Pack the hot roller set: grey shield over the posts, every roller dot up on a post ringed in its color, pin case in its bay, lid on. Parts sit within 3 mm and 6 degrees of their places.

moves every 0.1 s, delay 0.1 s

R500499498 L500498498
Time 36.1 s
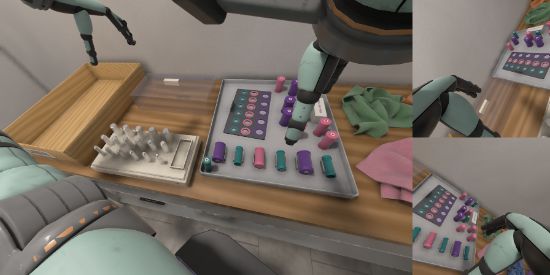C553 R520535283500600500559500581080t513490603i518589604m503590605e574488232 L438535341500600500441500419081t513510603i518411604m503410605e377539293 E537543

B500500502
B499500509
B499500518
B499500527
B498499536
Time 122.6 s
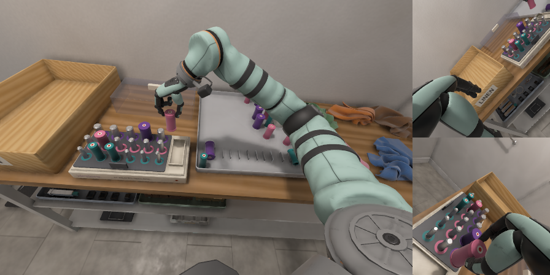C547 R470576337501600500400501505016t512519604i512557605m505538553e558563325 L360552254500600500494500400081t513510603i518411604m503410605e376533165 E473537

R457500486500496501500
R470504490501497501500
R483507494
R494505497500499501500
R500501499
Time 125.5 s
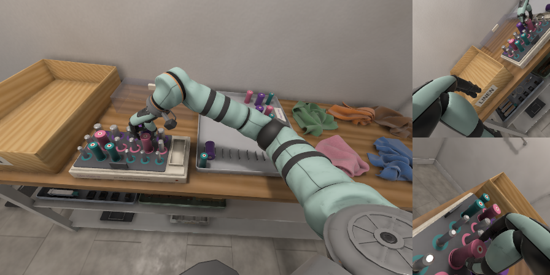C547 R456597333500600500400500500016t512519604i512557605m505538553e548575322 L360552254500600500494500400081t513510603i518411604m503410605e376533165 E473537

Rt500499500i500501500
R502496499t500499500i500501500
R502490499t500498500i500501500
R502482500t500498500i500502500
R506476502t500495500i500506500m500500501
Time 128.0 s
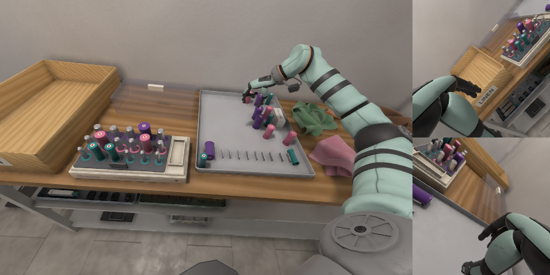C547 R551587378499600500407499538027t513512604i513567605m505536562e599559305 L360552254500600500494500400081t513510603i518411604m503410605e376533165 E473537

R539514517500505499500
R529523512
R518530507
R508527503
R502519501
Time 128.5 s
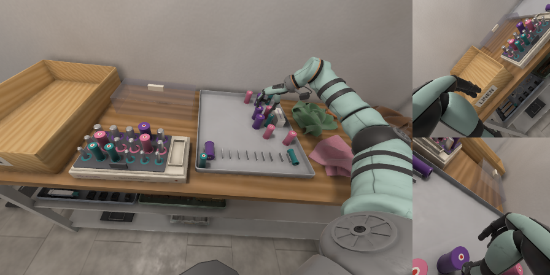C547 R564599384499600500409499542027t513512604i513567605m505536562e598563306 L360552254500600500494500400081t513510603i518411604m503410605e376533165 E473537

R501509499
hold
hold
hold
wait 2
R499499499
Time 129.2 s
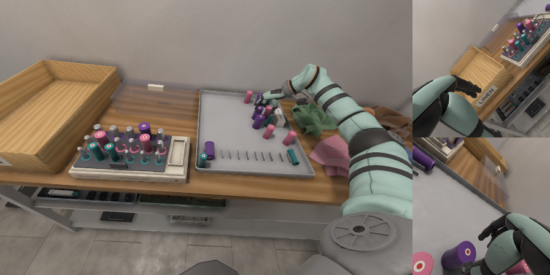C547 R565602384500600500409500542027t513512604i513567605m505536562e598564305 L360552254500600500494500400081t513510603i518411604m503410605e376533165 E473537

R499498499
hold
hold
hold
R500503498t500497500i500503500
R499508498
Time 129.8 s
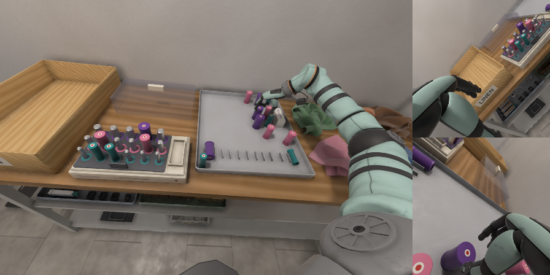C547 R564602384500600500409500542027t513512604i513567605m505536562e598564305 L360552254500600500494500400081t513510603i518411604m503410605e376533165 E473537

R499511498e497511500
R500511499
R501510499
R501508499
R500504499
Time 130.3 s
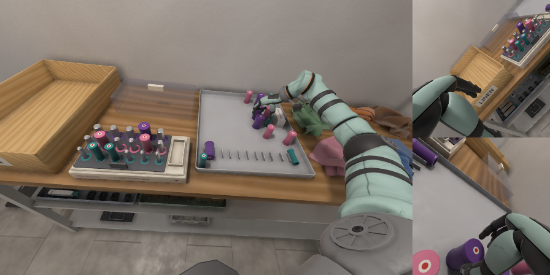C547 R564609384500600500409500542031t513509604i513570605m505536562e598568305 L360552254500600500494500400081t513510603i518411604m503410605e376533165 E473537

hold
hold
Rt500504500i500497500
Rt500506500i500495500
Ri500495500
Rt500504500i500495500
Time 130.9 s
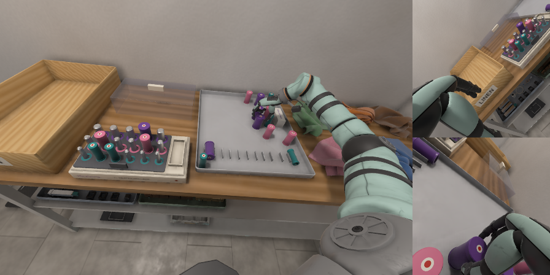C547 R564610384500600500409500542025t513513604i513566605m505536562e597569305 L360552254500600500494500400081t513510603i518411604m503410605e376533165 E473537

Rt500504500i500495500
Rt500504500i500495500
Rt500499500i500499500
Rt500504499i500496499
Rt501509498i501492498m500500498
Rt501511498i501489498m500500497
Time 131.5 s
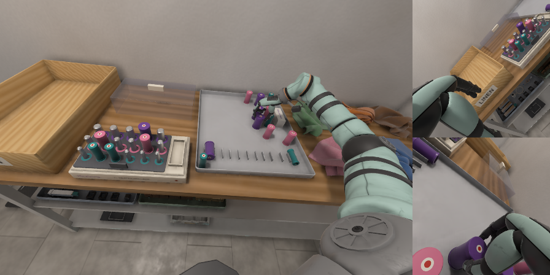C547 R564610384500600500409500542021t513516604i513562605m505536562e597569305 L360552254500600500494500400081t513510603i518411604m503410605e376533165 E473537

R500497498i501490498
R500488498t500511498i501489498m500500497
R500476499
R500462499m500500497
R499453498
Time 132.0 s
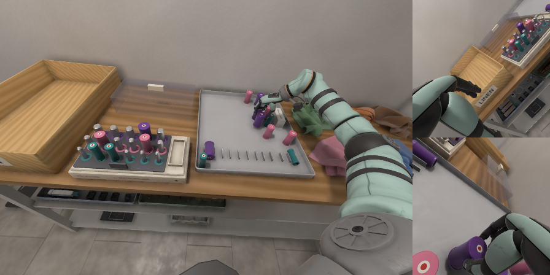C547 R564603384500600500409500542019t513517604i513561605m505536558e598564305 L360552254500600500494500400081t513510603i518411604m503410605e376533165 E473537

R492449496
R483451494t501511498m500500498
R471461491
R460473488500499500500
R454485486500498500500m500501498
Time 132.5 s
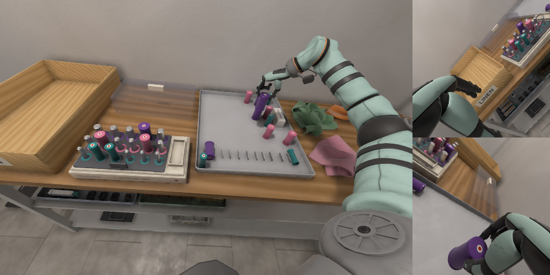C547 R554579381500600500409500542019t513517604i513561605m505536555e597555308 L360552254500600500494500400081t513510603i518411604m503410605e376533165 E473537

R451493485500498500500
R450497485500498501500e485511511
R450498485500498501500e482513512
R450499485500498501500
R450498485501498501500
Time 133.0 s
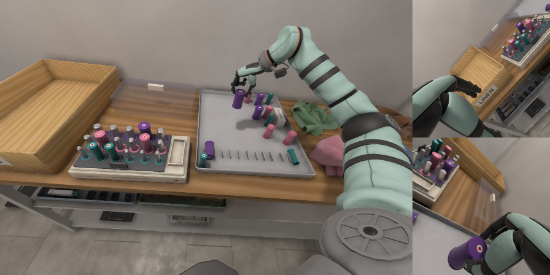C547 R527576373501600500408501538020t513517604i513561605m505537553e589558313 L360552254500600500494500400081t513510603i518411604m503410605e376533165 E473537

R451499484500498501500
R451499484500498501500
R451498485500498501500
R451498486500498501500
R450498485500498500500
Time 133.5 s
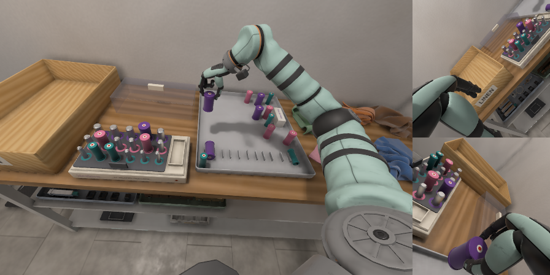C547 R499576366500600500406500535020t513517604i513561605m505537553e574561321 L360552254500600500494500400081t513510603i518411604m503410605e376533165 E473537

R450498485501498500500
R451498485501498501500
R452499485
R451499485500499501500
R451498485500498501500
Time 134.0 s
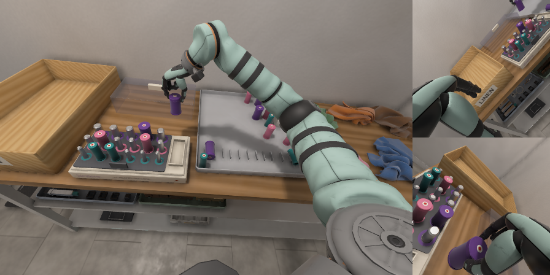C547 R471577358500600500405500532020t513517604i513561605m505537553e553561325 L360552254500600500494500400081t513510603i518411604m503410605e376533165 E473537

R451498486500498501500
R451498486501498501500
R452499485501498501500
R452499485
R454498486500499501500
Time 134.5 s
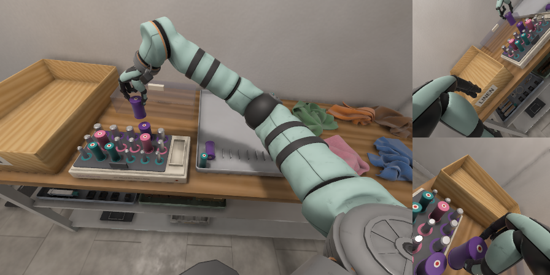C547 R443577350500600500404500528020t513517604i513561605m505537553e528558323 L360552254500600500494500400081t513510603i518411604m503410605e376533165 E473537

R459499488501498500500
R472504492
R485508495
R495505498
R501501500500500501500
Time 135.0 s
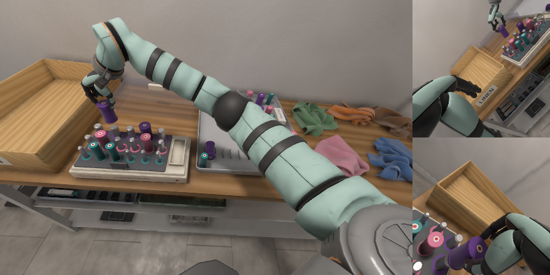C547 R426579345501600501404501526020t513517604i513561605m505537553e515556319 L360552254500600500494500400081t513510603i518411604m503410605e377533165 E473537

hold
R502498500500500501500
R502499500
R502505500
R503511500
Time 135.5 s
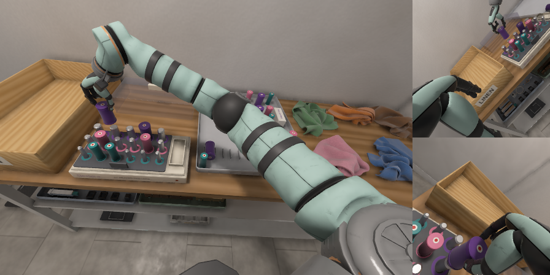C547 R426580345500600501404500526020t513517604i513561605m505537553e516558319 L360552254500600500494500400081t513510603i518411604m503410605e377533165 E473537

R503512500
R502512500
R501511500
R502512499
R502516499
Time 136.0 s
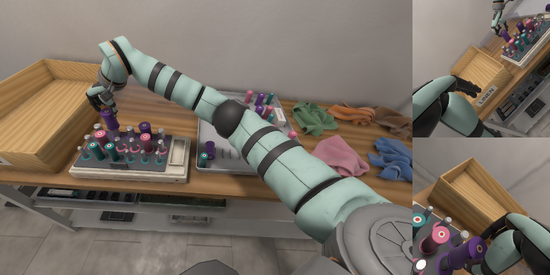C547 R426587346500600500404500526020t513517604i513561605m505537553e517562319 L360552254500600500494500400081t513510603i518411604m503410605e376533165 E473537

R501519499
R502518499
R502513500
R502507500
hold
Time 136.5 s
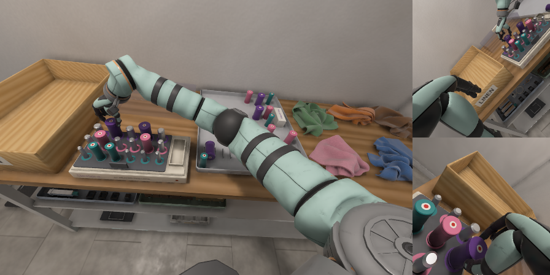C547 R426597346500600500404500526020t513517604i513561605m505537553e517568318 L360552254500600500494500400081t513510603i518411604m503410605e376533165 E473537

R501498499
hold
hold
hold
R502498499
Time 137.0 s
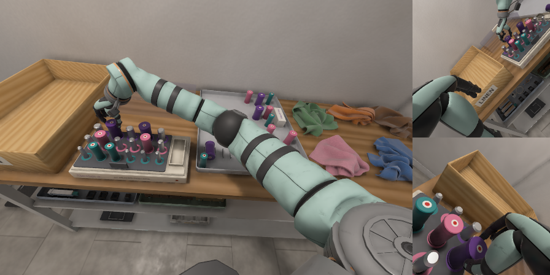C547 R426597346500600500404500526020t513516604i513561605m505537553e517568318 L360552254500600500494500400081t513510603i518411604m503410605e376533165 E473537

R503498500
R503498500
hold
hold
Rt501505499i501495499
R502499499t500499500i500499500
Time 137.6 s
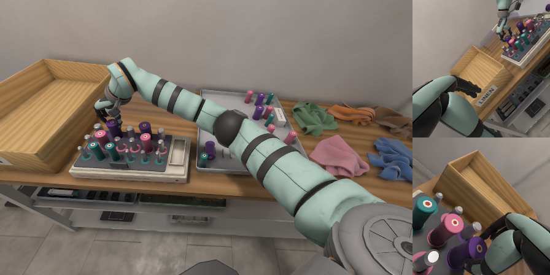C547 R426597346500600500404500526020t513517604i513561605m505537553e518568318 L360552254500600500494500400081t513510603i518411604m503410605e377533165 E473537

R502498499i500501500
R502496500t500498500i500501500
R502490500t500498500i500502500
R502483499t500497500i500502500
R505477498t500498500i500502500
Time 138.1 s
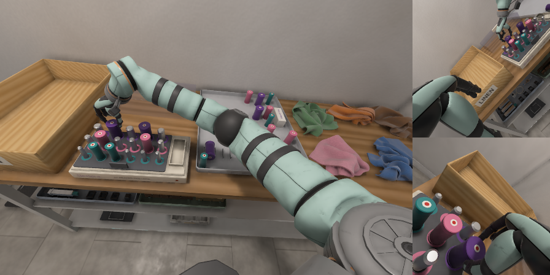C547 R426595346500600501404500526024t513514604i513564605m505537553e518566318 L360552254500600500494500400081t513510603i518411604m503410605e376533165 E473537

R511475496m500499502
R525481493500497500500i500501500m500500505
R540490490500494500500i500501500m500500506
R548496489499493500500m500500505e543513509
R550498488499493500500m500500504e543513505
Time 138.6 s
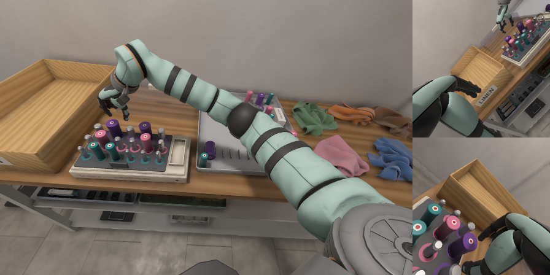C547 R439586342499600501402499521026t513513604i513566605m505537558e533566323 L360552254500600500494500400081t513510603i518411604m503410605e377533165 E473537

R550499488499493499500m500500503
R550499487499493499500
R550500487499493499500
R550500488499492499500m500500501
R550500488499492499500
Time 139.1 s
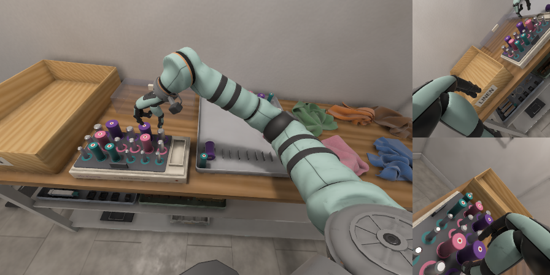C547 R466586336499600501400499508026t513512604i513566605m505537562e559571323 L360552254500600500494500400081t513510603i518411604m503410605e376533165 E473537

R550499488498493499500
R550499488498493500500
R549501488499493500500
R545508489499493499500
R539516490499494499500
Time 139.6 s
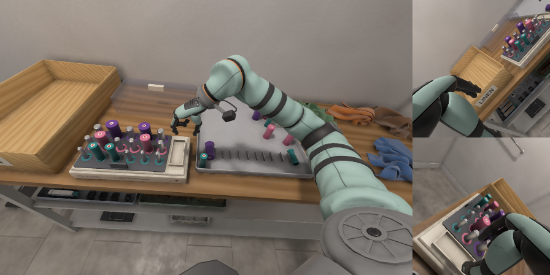C547 R492587330498600501400499495026t513512604i513566605m505537562e583571315 L360552254500600500494500400081t513510603i518411604m503410605e376533165 E473537

R528525493499496499500
R518530496
R509526498
R504517499
R501508499
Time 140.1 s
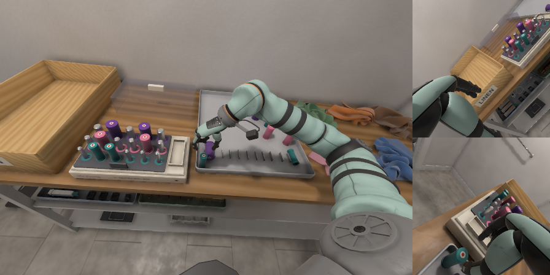C547 R503600327499600500400499490026t513512604i513566605m505537562e592576307 L360552254500600500494500400081t513510603i518411604m503410605e376533165 E473537

R501502499
R501499499
hold
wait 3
R500499499
hold
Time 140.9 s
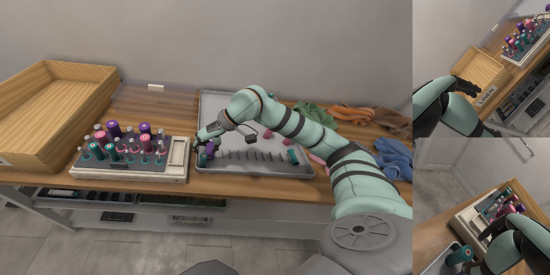C547 R503602327500600499400500491026t513512604i513566605m505537562e592576307 L360552254500600500494500400081t513510603i518411604m503410605e376533165 E473537

hold
hold
R500507500t500501500i500499500
R499515499501500500500t500506500i500495500m500500499
R500516499t500502500i500498500m500499500
R501514499t500503500i500498500m500499500
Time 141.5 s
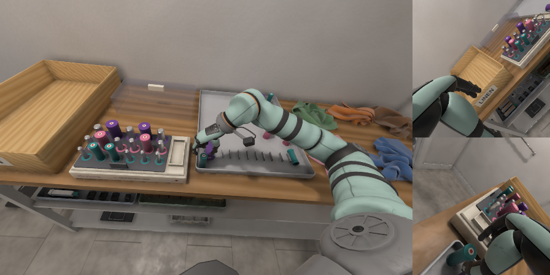C547 R502607327500600500400500490022t513515604i513563605m505537562e592579306 L360552254500600500494500400081t513510603i518411604m503410605e376533165 E473537

R501507499t499500500m500500501
hold
R500499499
hold
Rt500502500i500497500
Rt500504500i500495500
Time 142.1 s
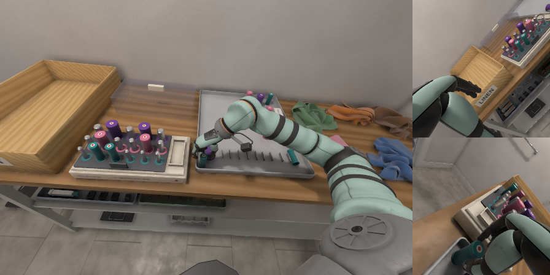C547 R502610327500600500400500491021t513516604i513562605m505537563e592580306 L360552254500600500494500400081t513510603i518411604m503410605e376533165 E473537

Rt500504500
Rt500504500i500495500
Rt500504500i500495500
Rt500504500i500495500
Rt500501500i500499500
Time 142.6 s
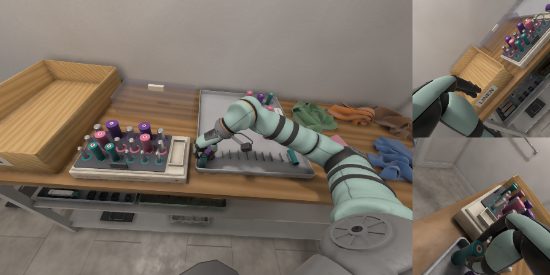C547 R502610327500600500400500490012t513521605i513556606m505537563e592580306 L360552254500600500494500400081t513510603i518411604m503410605e376533165 E473537

Rt500503499i500496499m500500499
Rt501507498i501492497m500500497
Rt501511497i502489496
R501497499i501490497m500500497
R501488499m500500497
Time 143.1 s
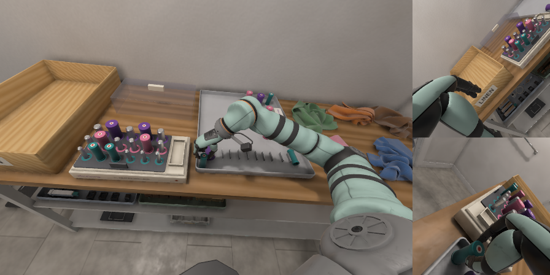C547 R502610327500600500400500490011t513522604i513554605m505537560e592580306 L360552254500600500494500400081t513510603i518411604m503410605e376533165 E473537

R501477500
R501465500m500500497
R499456499
R494453498
R486454497m500500498
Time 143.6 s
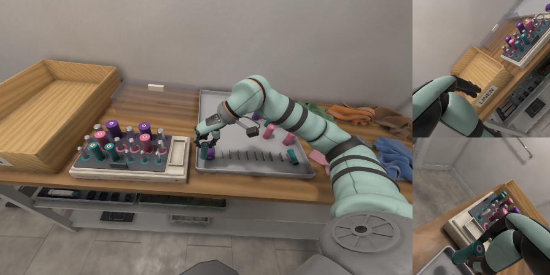C547 R501590327500600501400500491011t513522604i513554605m505537556e589571311 L360552254500600500494500400081t513510603i518411604m503410605e376533165 E473537

R474461496500498500500
R463470494500495500500
R456482493500493501500t500510498m500501498
R453491492500493501500
R455496493500493501500
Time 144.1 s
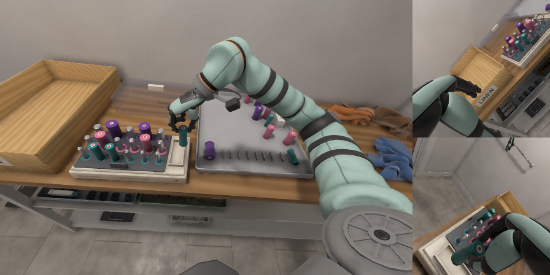C547 R480577324500600500402500481011t512522604i513554605m506538553e568565322 L360552254500600500494500400081t513510603i518411604m503410605e376533165 E473537

R459500493500494501500
R472505495500496501500
R485508497
R495505498
hold
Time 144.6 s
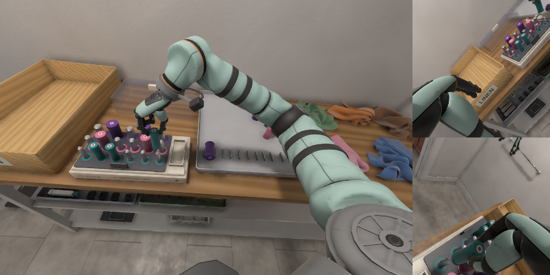C547 R467579322500600500403500475011t512522604i513554605m506538553e555566325 L360552254500600500494500400081t513510603i518411604m503410605e376533165 E473537

hold
R501499500
R501500500
R502506500
R502511499
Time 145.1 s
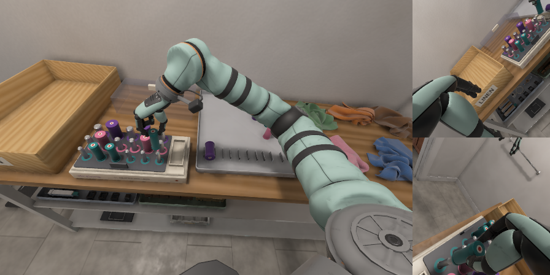C547 R467581322500600500403500475011t512522604i513554605m506538553e555567324 L360552254500600500494500400081t513510603i518411604m503410605e376533165 E473537

R502513499
R502512499
R501511500
R501513500
R501517499
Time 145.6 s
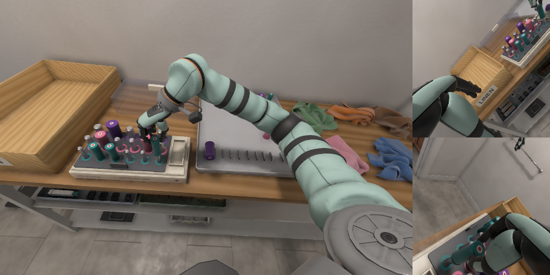C547 R467589322500600500403500475011t512522604i513554605m506538553e556571323 L360552254500600500494500400081t513510603i518411604m503410605e376533165 E473537

R502520499
R502518500
R501514500
R501507499
hold
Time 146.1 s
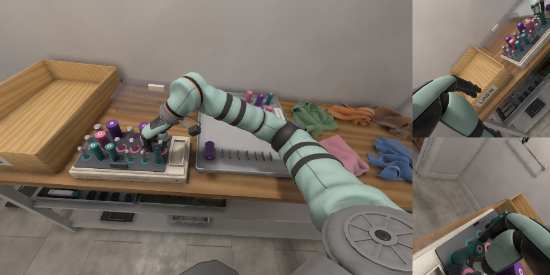C547 R467598322500600500403500475011t512522604i513554605m506538553e558576321 L360552254500600500494500400081t513510603i518411604m503410605e376533165 E473537

hold
hold
hold
Rt501507498i501492498
R501499500t500503500i500497500
Rt500499500i500501500
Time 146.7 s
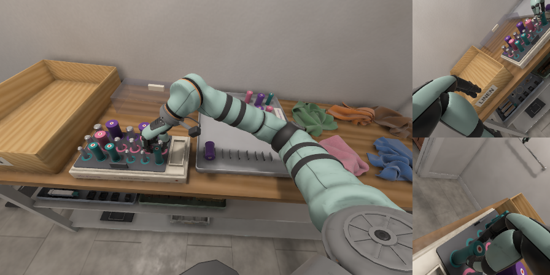C547 R467598322500600500403500475012t512522604i513555605m506538553e558576321 L360552254500600500494500400081t513510603i518411604m503410605e376533165 E473537

R502496500t500499500i500501500
R502489499t500498500i500502500
R502483500t500498500i500502500
R506477501t500495500i500506500m500500501
R513475503502500500500t500489500i500511500m500499505
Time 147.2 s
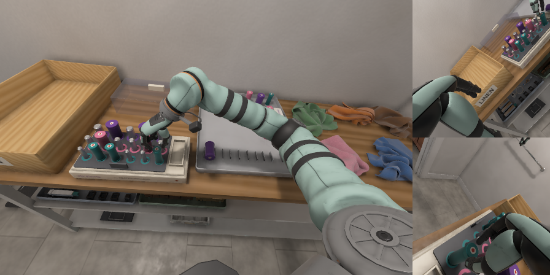C547 R468591322500600500403500475017t512519604i512559605m506538553e558572323 L360552254500600500494500400081t513510603i518411604m503410605e376533165 E473537

R525483505507503501500i500510500m500498506
R535492508513506502500i500507500m500499506e535497494
R541497509515507502500m500500505
R541499510516508501500
R541499510516508501500t501500500
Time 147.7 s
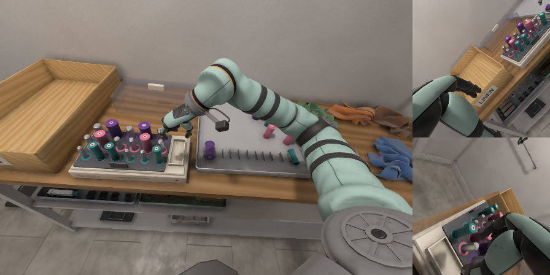C547 R485586327498597523401501486031t512509604i512569605m506536561e577568318 L360552254500600500494500400081t513510603i518411604m503410605e376533165 E473537

R541500510516508502500
R539505509516508502500
R537511509515507501500
R530520507510505500500
R522529505505503500500
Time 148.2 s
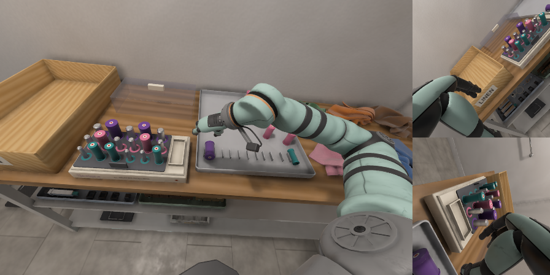C547 R505592334500587549400500499031t513509604i512569605m506536562e599567304 L360552254500600500494500400081t513510603i518411604m503410605e376533165 E473537

R513534503
R506533501
R502527500
R501519499
R501509499
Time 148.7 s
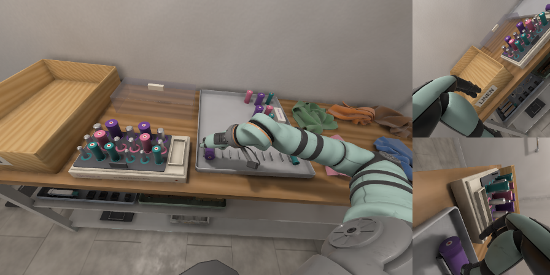C547 R509608335500587550400500500031t513509604i512569605m506536562e603576297 L360552254500600500494500400081t513510603i518411604m503410605e376533165 E473537

R500501499
R500499499
hold
R501500499
R501506499e500501499
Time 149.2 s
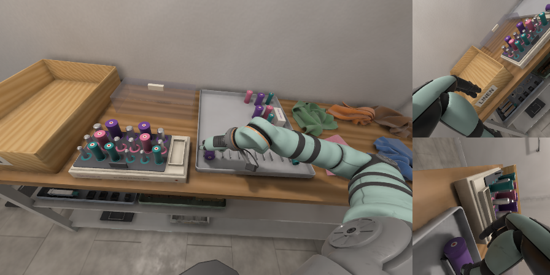C547 R509609334500587550400500501031t513509604i512569605m506536562e602577297 L360552254500600500494500400081t513510603i518411604m503410605e376533165 E473537

R501512499
R501515499500501500500
R501515499
R501513499
R501510499
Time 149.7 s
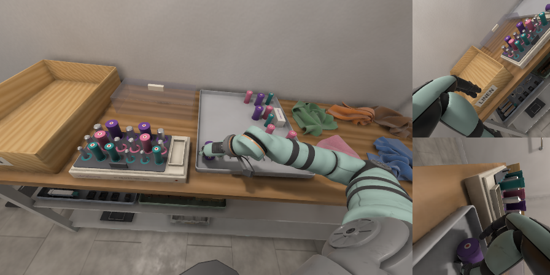C547 R509617335501587550400500501031t513509604i512569605m506536562e602582295 L360552254500600500494500400081t513510603i518411604m503410605e376533165 E473537

R501505499
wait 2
Rt500503500i500498500
Rt500505500i500495500
Rt500505500
Rt500504500i501495500
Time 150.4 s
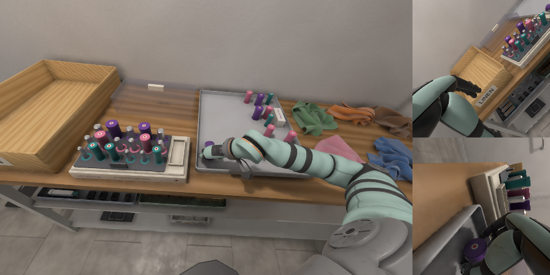C547 R509619334501587550400500501026t513512604i512566605m506536562e602583295 L360552254500600500494500400081t513510603i518411604m503410605e376533165 E473537

Rt500504500i501494500
Rt500504500i500495500
Rt500504500i500499500
Rt500503499i500496499
Rt500507499i501492498m500500498
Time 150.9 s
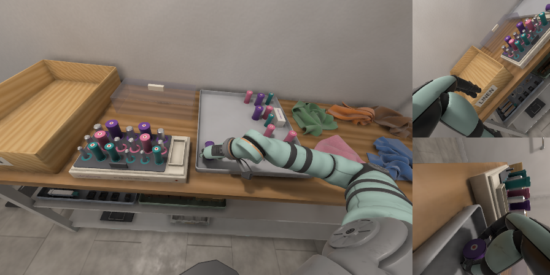C547 R509619334501587550400500501021t513516605i513563606m506536562e602583295 L360552254500600500494500400081t513510603i518411604m503410605e376533165 E473537

Rt500510498i501488497m500500497
R500497499i501489498
R501488499i501488498m500500497
R501476500t501510498e501485508
R501463500m500500497e501477512
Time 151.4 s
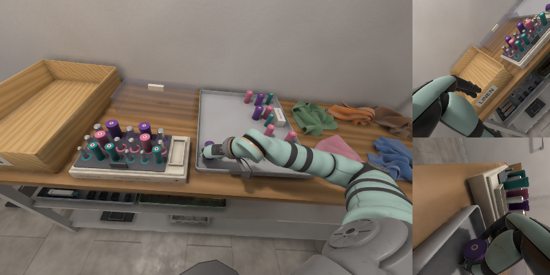C547 R509615334501587550400500501020t513516604i513561605m506537558e602579296 L360552254500600500494500400081t513510603i518411604m503410605e376533165 E473537

R500454500e500473513
R499449500e499473513
R497448500m500500498e496474514
R491452502e487478519
R484457505498500500500e478483524
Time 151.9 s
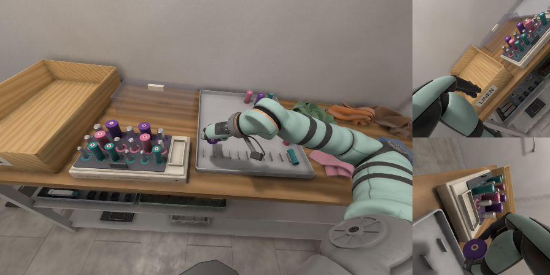C547 R507590335501587550400500501020t513516604i513561605m506537555e600565304 L360552254500600500494500400081t513510603i518411604m503410605e376533165 E473537

R484470506491501501500t500511498m500501498e477492521
R486483505485502503500e479499516
R487489505483503503500
R487491505483502503500
R486493505483502503500
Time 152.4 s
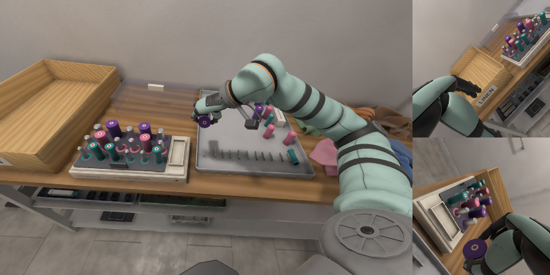C547 R499578337499596529400498505020t513516604i513561605m506538553e588563314 L360552254500600500494500400081t513510603i518411604m503410605e376533165 E473537

R486494505483502503500
R486496505483502503500
R485497506484503503500
R485498506484503503500
R486498505483503503500
